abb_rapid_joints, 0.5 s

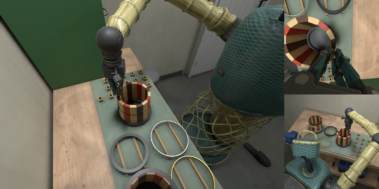R joints 117 12 70 85 117 80 -19, 761 127 195, 1 -1 -100, 100 -8 1, 13. Torso joints 590. Base. Camera 691 562 653, -6 -65 -76, -100 8 1
MoveAbsJ [116.5,11.6,70.0,85.1,116.9,79.7,-19.1], vmax, fine, tool0;
g_MoveTo 13.0;
Set_torso [590.4];
Set_base [0.0,0.0,0.0];

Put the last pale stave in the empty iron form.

MoveAbsJ [116.1,11.5,69.7,85.4,116.6,79.2,-18.9], vmax, fine, tool0;
g_MoveTo 6.2;
